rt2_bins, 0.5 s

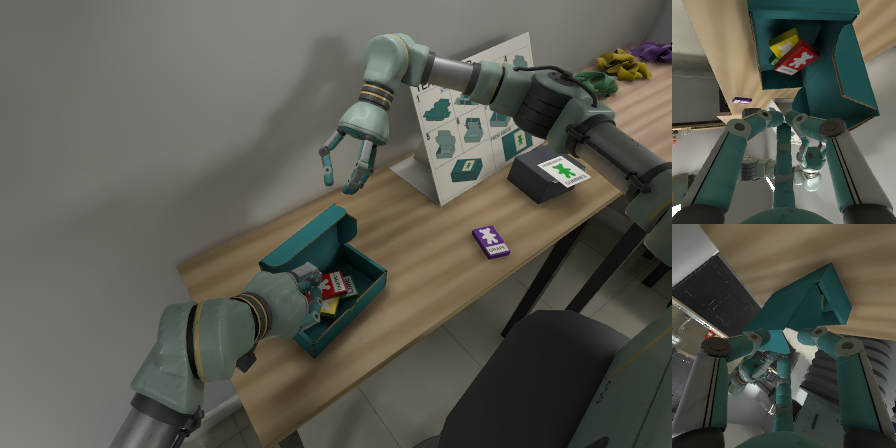R 578 -123 202, -15 69 -71, -92 -37 -16, 36, tips 0 -26 147, 23 13 146, -23 13 146. L 474 60 169, 20 -74 -64, 84 46 -28, 4, tips 0 10 147, 8 -4 146, -8 -5 147. Base. Camera 200 252 675, 49 -46 -74, -71 -70 -4

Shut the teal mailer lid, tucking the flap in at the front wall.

0 128 127 128 128 128 128 189 128 128 128 128 128 128 128 128 128 182 159 140 163 77 16 250 128 127 128 128 128 128 128 128 128 128 128 128
